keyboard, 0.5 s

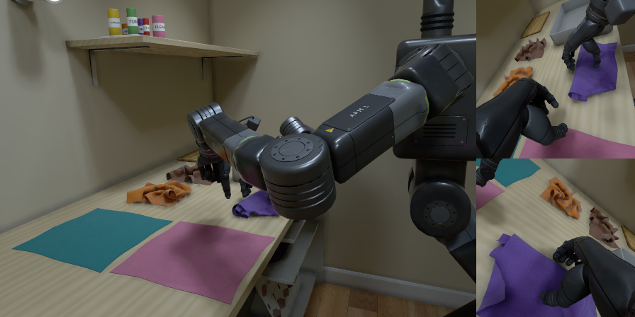R 52 360 1006, -4 100 -5, -90 -1 43, 63, tips 15 8 125, 21 86 126, 4 86 125, -13 87 122, -28 89 109. L -37 288 845, 17 98 4, 18 1 -98, 19, tips 15 -23 124, 16 -70 125, 6 -43 74, -10 -40 66, -21 -39 59. Base. Camera 1191, 0 24 97, 100 2 0

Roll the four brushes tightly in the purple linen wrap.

R> f12
